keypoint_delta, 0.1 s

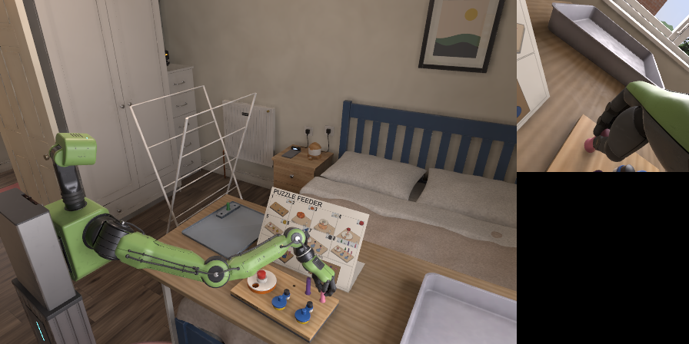R 210 925 943, 4 100 -4, 82 -5 -57, 3, tips 16 38 123, 22 52 123, 9 60 126, -10 43 56. Base. Camera 995, -1 44 90, 100 2 0

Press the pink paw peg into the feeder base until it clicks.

R503506500500500497493501502t501520492i499493497m497485493r500500500 B500500500
